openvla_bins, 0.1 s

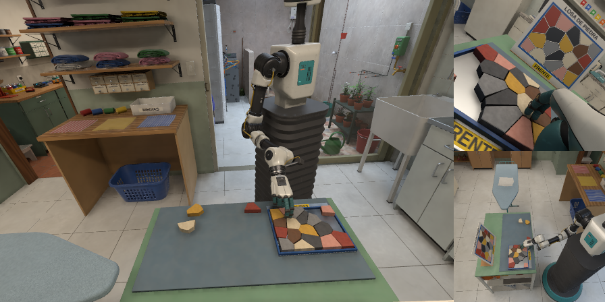R 234 236 833, 7 95 29, 2 29 -96, 58, tips 15 10 124, 24 83 126, 6 83 125, -10 41 61, -21 40 56. Base. Camera 674, -6 -87 -49

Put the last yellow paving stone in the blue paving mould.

128 126 127 130 128 128 149 128 129 128 128 128 128 128 127 128 128 128 129 128 128 128 128 128 128
